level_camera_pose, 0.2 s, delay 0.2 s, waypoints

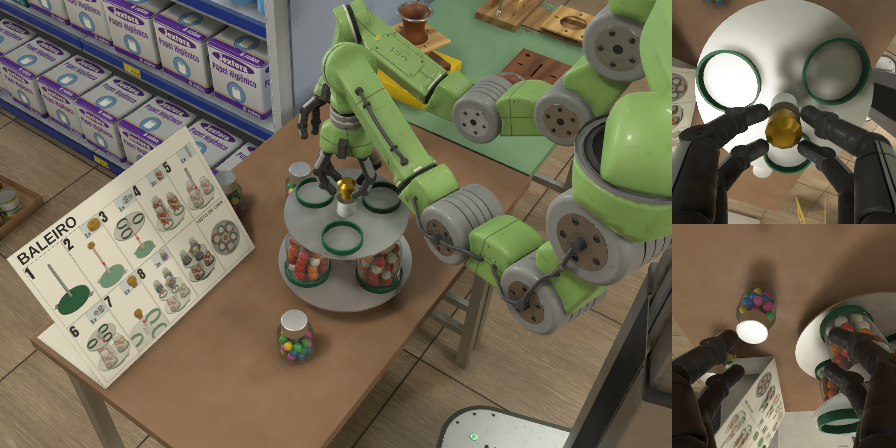R -15 1017 1181, -20 94 -26, 78 -1 -63, 79, tips 19 -48 146, 18 48 147, -18 47 146, -18 -47 147. L 22 940 972, 0 100 0, 97 0 -22, 27, tips 18 22 146, 18 -21 147, -18 -22 146, -18 21 147. Base. Camera 1197, 0 73 68, 100 0 0
R496754545480594474578499437079t500500500i500500500m500500500r500500500 L505735493500600500597500478027t500500500i500500500m500500500r500500500 B500500500

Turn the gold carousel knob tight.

R496754545479594474578500437080 L506735493500600500597500475017t500495500i500505500m500505500r500495500 B500500501
